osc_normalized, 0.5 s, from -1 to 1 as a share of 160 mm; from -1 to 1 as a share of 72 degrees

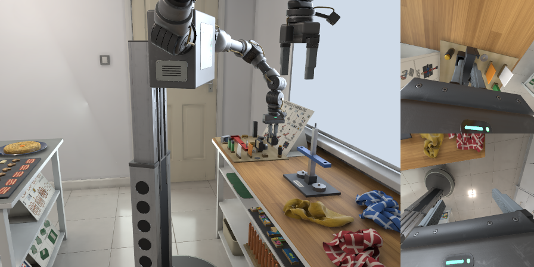R 459 -420 558, 0 0 -100, 48 -88 0, 110. L 401 492 142, 1 0 -100, -92 -40 0, 17. Base. Camera 420 -1325 629, -22 94 -26, 97 23 0

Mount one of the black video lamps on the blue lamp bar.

[0.000, 0.000, 0.000, 0.000, 0.000, 0.000, -1.00, 0.391, -0.376, 0.487, 0.000, 0.000, 0.000, 0.99, 0.000, 0.000, 0.000]
